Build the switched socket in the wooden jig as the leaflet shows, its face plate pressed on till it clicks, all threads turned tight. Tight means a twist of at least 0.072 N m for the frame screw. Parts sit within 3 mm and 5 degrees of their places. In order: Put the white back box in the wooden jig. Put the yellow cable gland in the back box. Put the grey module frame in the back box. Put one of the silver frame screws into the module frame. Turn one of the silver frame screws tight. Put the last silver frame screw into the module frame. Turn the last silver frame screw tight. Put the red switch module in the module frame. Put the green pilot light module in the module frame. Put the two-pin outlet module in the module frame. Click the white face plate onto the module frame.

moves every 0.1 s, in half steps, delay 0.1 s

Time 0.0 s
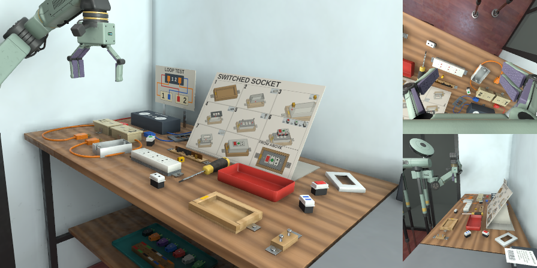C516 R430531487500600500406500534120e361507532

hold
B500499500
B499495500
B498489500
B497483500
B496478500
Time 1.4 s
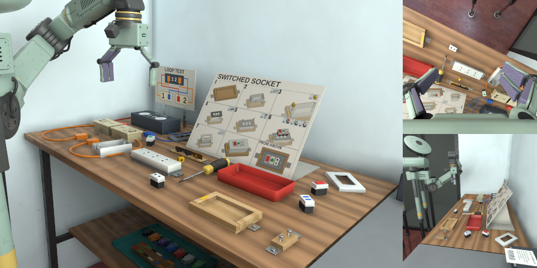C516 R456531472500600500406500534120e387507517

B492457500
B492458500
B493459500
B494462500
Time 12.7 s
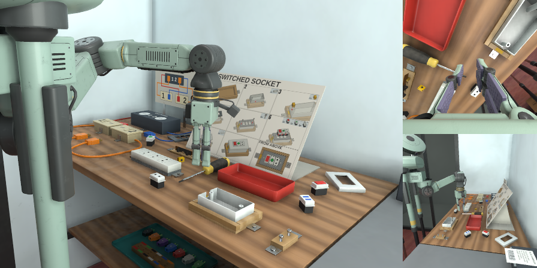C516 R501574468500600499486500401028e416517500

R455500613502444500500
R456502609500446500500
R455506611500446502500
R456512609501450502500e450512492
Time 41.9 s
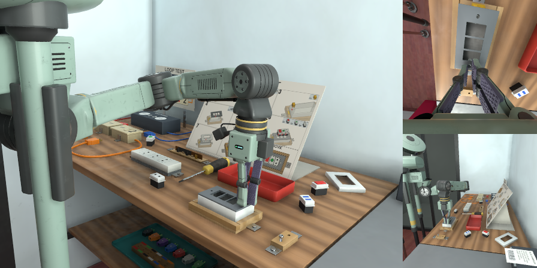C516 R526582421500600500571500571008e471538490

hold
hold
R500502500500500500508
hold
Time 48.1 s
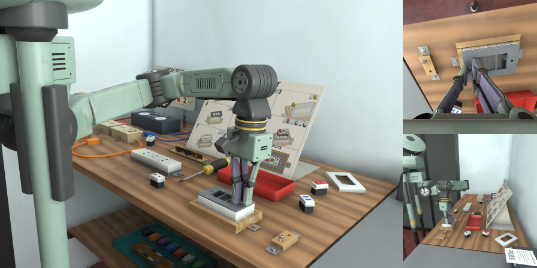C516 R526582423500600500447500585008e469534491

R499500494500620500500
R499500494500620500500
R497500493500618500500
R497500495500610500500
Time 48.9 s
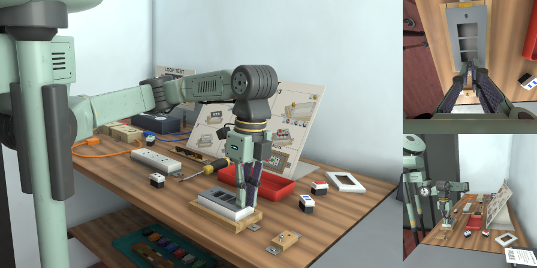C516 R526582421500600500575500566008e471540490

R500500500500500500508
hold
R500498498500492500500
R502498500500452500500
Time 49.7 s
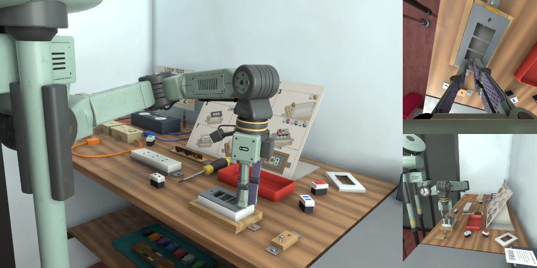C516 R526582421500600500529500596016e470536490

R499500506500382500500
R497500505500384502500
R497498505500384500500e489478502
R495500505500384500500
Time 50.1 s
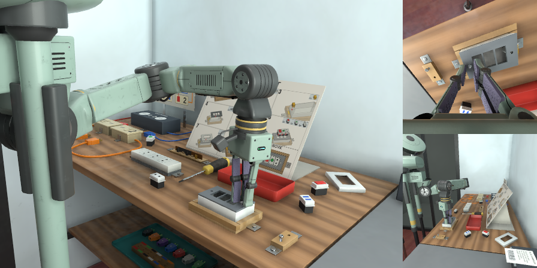C516 R526582423500600500438500578016e467529491

R495500503500382500500
R495500503500384500500
R494498501500384500500
R494500501500384500500
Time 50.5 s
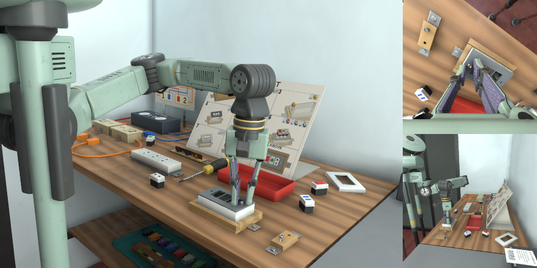C516 R525582423500600500401500513016e465525491

R494500499500384500500
R495500497500382500500e492468492
R495500495500384500500e500498498
R496500493500382500500
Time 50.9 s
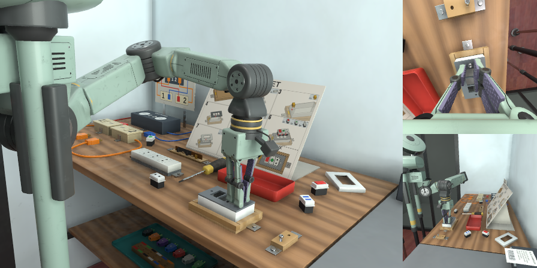C516 R524582423500600500425500434016e462517490

R497500493500382500500e504506499
R499498494502384500500e504502499
R499500494500386500500e507506497
R501500494500384500500e505500497
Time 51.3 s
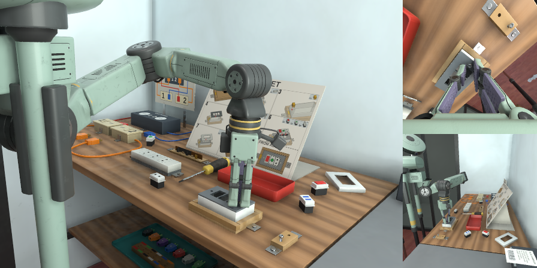C516 R523582422500600500502500400016e463518489

R503500495500384500500e505498497
R505500495500382500500e509506498
R505500497500392500491
R502502499500430500500
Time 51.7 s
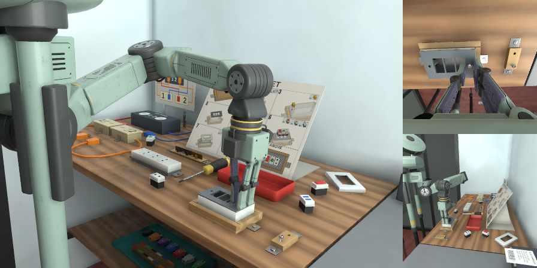C516 R524582421500600500576500436016e464518489

hold
R500500498500496500500
hold
R500500500500500500497
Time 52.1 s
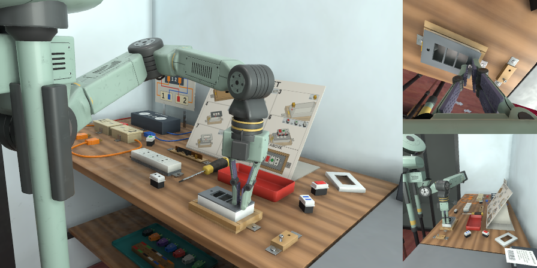C516 R524582420500600500593500462008e464516488

hold
hold
hold
hold
R498500501500548500500
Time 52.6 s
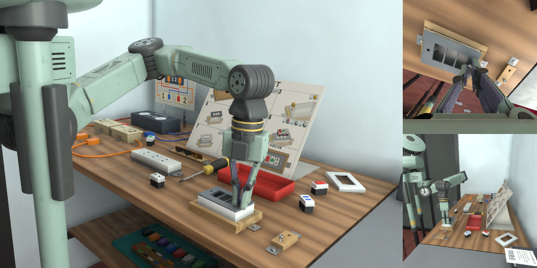C516 R524582420500600500593500462008e464516488

R495500503500596500500
R497500503500614500500e505544514
R497500505500616500500
R499500506500618502500
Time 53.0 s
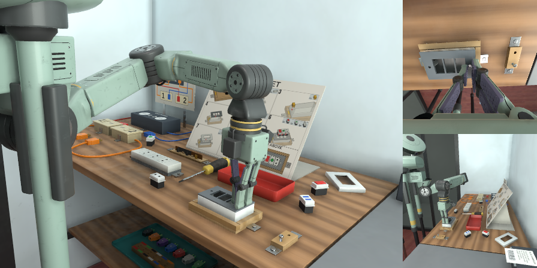C516 R523582421500600500551500414008e465524491

R499500506500618500500
R501500506500618500500
R501500506500618500500
R503500505500616500500e508534502
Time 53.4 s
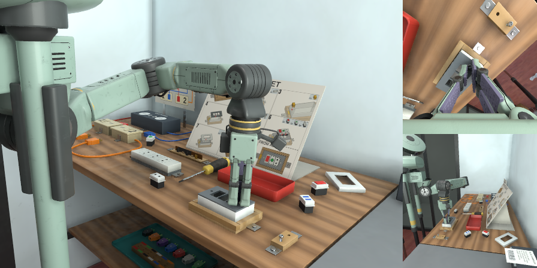C516 R523582422500600500477500403008e466529492

R505500503500616500500
R505500503500616500500e504516501
R505500503500618500500e500492498
R506500501500618500500
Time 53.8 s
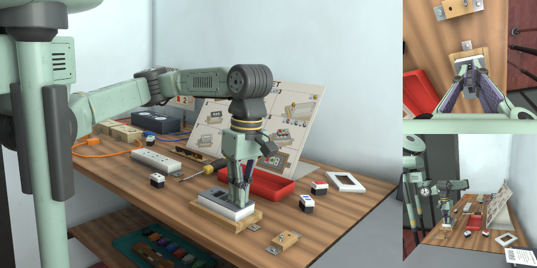C516 R524582423500600500412500453008e467534492

R506500499500618500500
R505500497500618500500e505500497
R505500497500618500500e503484495
R505500497500618500500
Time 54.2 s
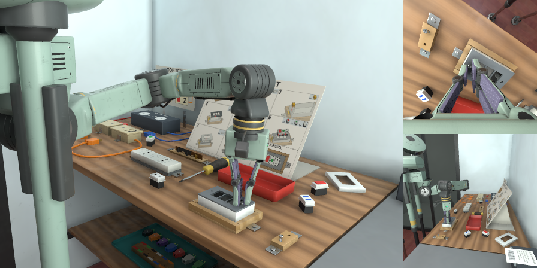C516 R525582423500600500407500536008e468535492

R505500497500618500500
R503500495500614500500e505492495
R501500494500616500500
R499500494500618500500
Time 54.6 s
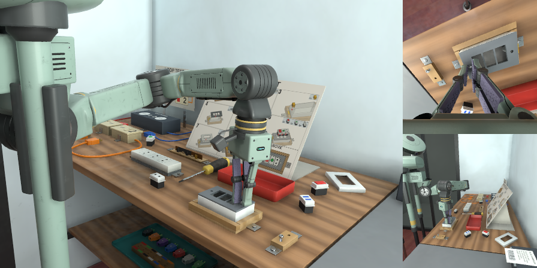C516 R526582422500600500467500594008e469534491

R499500494500616500500
R497500493500616500500
R497500495500610500500
R499500498500568500500
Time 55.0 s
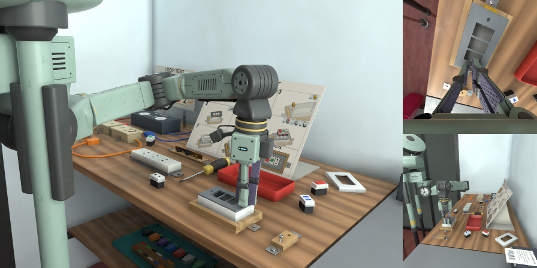C516 R526582421500600500551500586008e470538490

R500500500500526500508
R500502500
hold
hold
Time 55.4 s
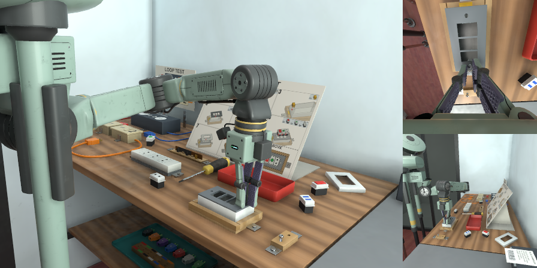C516 R526582421500600500574500567014e471539490

R500502500
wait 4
R500500500
R500498500500492500500
R502498500500454500500
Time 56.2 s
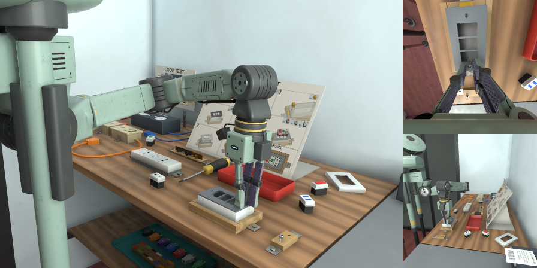C516 R526582421500600500574500568016e471539490

R503498503500412500500
R503500507500390500500
R503500507500384500500
R501500506500384500500
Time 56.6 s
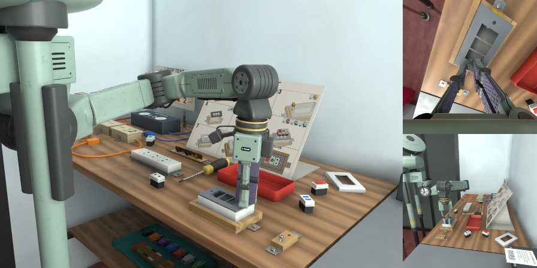C516 R526582422500600500520500598016e470536490

R499500506500384500500
R497500505500384500500
R497498505500382500500
R495500505500386500500
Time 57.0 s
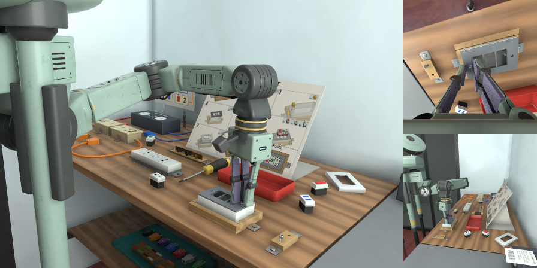C516 R526582423500600500438500579016e467530491

R495500505500386500500
R495498503500388500500
R494500501500386500500
R494500499500386500500
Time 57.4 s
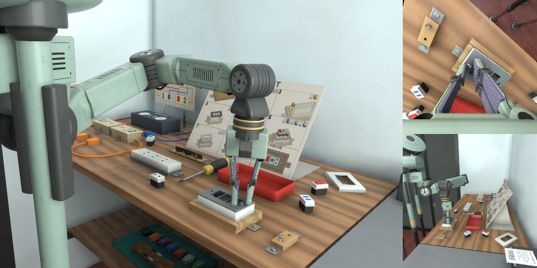C516 R525582423500600500400500506016e465523491

R494500499500386500500
R494500499500384500500e494490499
R495500495500386500500e500504502
R495500495500386500500e502502499
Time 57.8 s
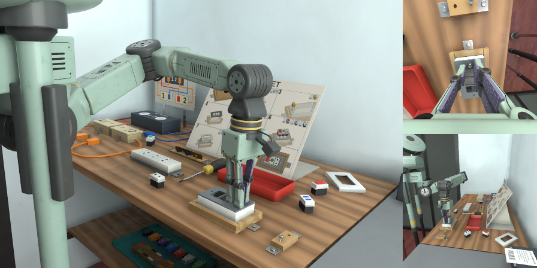C516 R523582423500600500429500429016e463517490

R497500493500386500500e502500499
R497500493500386500500e503496497
R499500494500386500500e506506499
R501500494502384500500
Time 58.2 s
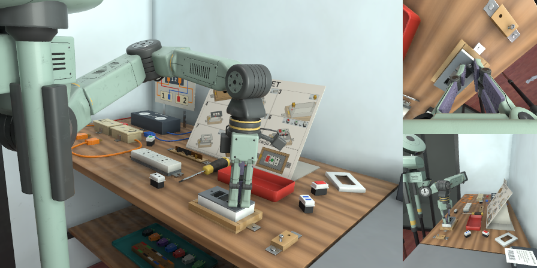C516 R523582422500600500505500400016e463517490

R503500495500386500500e507506497
R503500495500382500500e507506497
R505500497500392500491
R504500499500430500500
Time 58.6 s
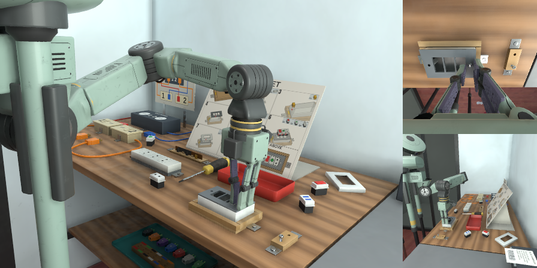C516 R523582420500600500578500438016e464518489

hold
R500500500500496500500
hold
hold
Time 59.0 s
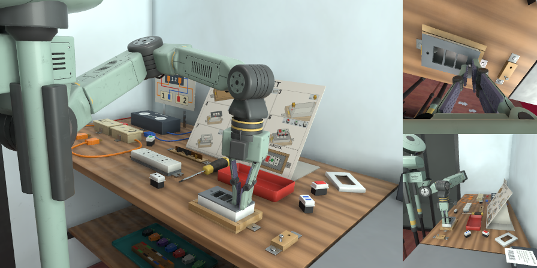C516 R524582420500600500589500455008e464515488

R500500500500502500497
hold
hold
hold
hold
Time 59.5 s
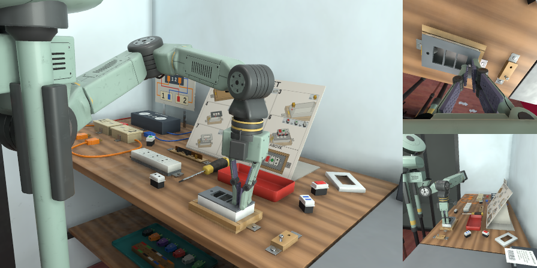C516 R524582420500600500589500454008e464515488

hold
R498500501500546500500
R495500503500594500500
R495500505500614500500
R497500505500614500500e505544512
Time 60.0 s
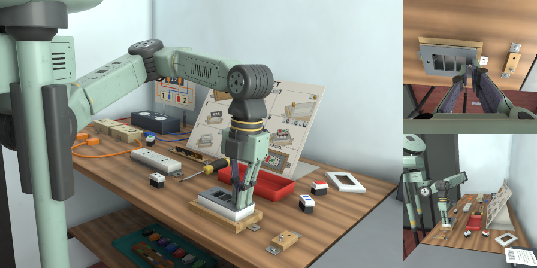C516 R523582421500600500570500428008e464518489

R499500506500616500500
R499502506500614500500
R501500506500616500500
R503500507500616500500
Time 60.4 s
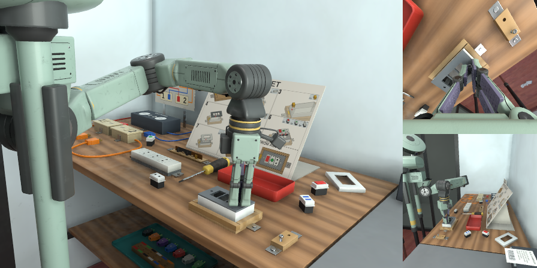C516 R523582422500600500493500400008e465526491

R504500507500616500500
R505500505500614500500
R505500503500612500500e511530498
R506500501500616500500e507510497
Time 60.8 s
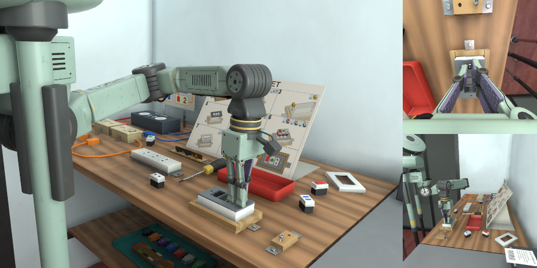C516 R523582423500600500421500439008e466532492

R506502501500614500500e503494497
R506500499500614500500
R507500497500614500500
R507500497500614500500e505492495
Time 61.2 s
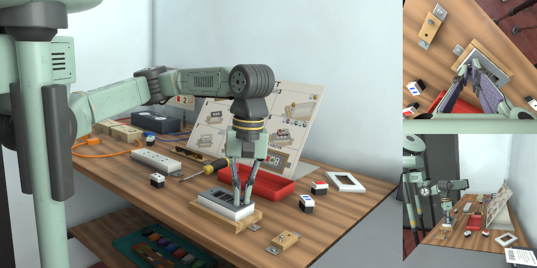C516 R525582424500600500402500519008e467534492

R505500497500616500500e503484495
R503500495500614500500
R503502495500616500500
R502500492500616500500e505496497
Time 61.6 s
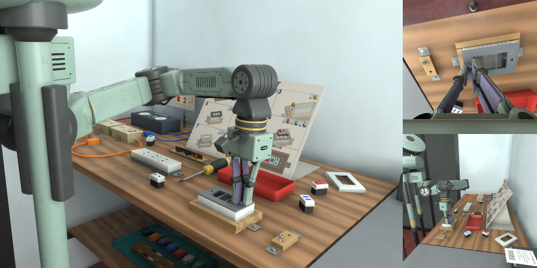C516 R526582423500600500449500586008e468534491

R502500492500616500500e503486497
R499500494500614500500e505502497
R497500493498614500500
R495500495498608500500
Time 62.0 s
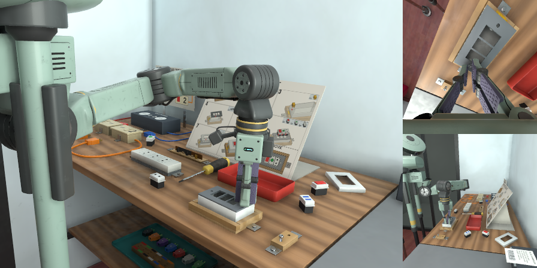C516 R526582421500600500530500595008e470534490

R497500497500568500500
hold
R502500500500504500500
hold
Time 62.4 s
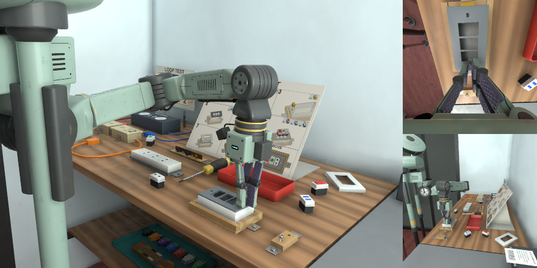C516 R526582421500600500573500568008e470537490

hold
R500500500500500500508
R500498500500492500500
R501498502500454500500
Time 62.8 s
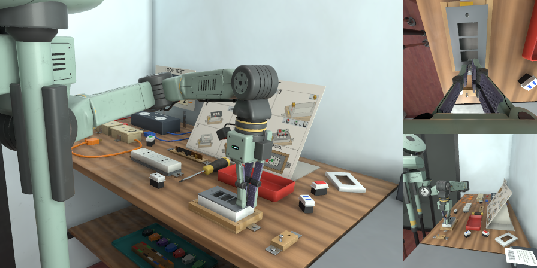C516 R526582421500600500574500568008e470537490

R503500505500412500500
R503500505500394500500
R501500506500388500500
R499500506500386500500
